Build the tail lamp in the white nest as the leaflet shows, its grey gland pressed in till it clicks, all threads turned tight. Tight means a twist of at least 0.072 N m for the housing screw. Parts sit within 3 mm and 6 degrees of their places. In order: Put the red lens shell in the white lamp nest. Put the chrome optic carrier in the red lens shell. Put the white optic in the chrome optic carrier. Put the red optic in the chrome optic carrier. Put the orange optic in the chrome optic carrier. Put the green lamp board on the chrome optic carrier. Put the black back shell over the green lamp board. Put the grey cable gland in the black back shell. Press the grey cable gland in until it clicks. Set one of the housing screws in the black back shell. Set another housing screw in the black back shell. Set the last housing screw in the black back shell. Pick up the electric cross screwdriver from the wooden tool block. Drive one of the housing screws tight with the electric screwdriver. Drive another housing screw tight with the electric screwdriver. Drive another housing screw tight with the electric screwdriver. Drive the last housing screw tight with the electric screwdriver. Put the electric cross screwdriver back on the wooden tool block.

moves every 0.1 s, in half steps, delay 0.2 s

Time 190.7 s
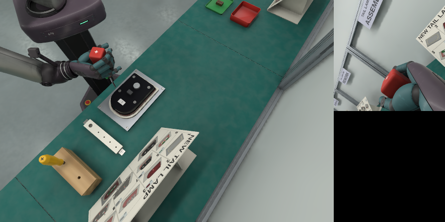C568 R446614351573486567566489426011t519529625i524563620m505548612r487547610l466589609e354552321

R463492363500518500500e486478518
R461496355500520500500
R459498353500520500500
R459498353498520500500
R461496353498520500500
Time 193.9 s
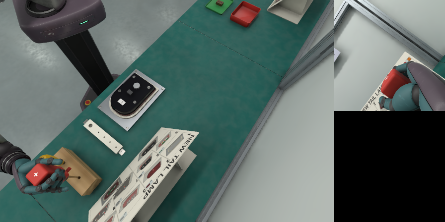C568 R424621259595486527526489404011t519529625i524563620m505548612r487547610l466589609e352562319

R500562504
R500566504
R502564504
R502550504
R500536502
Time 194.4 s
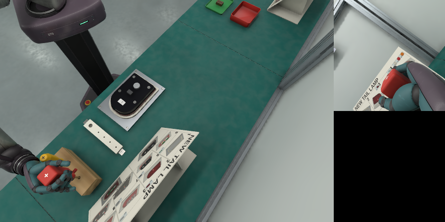C568 R424633259595486528526489404011t519529625i524563620m505548612r487547610l466589609e353573317

R500520502
hold
hold
hold
hold
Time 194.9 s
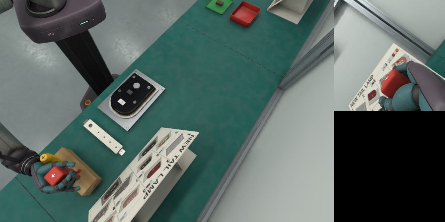C568 R424638259595486528526489404011t519529625i524563620m505548612r487547610l466589609e354578316

Rt499519496i499493499m501495496r502496497
Rt499506499i500498500m500498499r501499499
Rt500499500i500501500m500501500r500501500l500501500
Rt500498499i500503500m500502500r499502500l499503500
Rt500497499i501504500m500504500r498504500l499506499
Rt498482498i501520504m499519507r496523507l502510496
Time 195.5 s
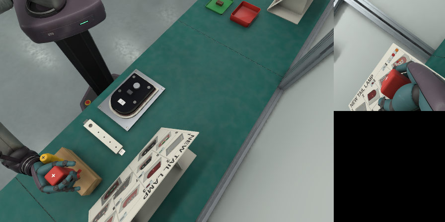C568 R424638259595486527526489404017t519525626i524565620m504549613r487548610l466591608e354578316

Rt497475498i500529504m498535511r498535510l504507497
Rt497480498i497525503m501533510r500531509l505504498
Rt498493500i496508501m501520505r501514503l503498501
Rt499502501i497495501r503507501l504495502
R500500502m500501501r503504501l503495502
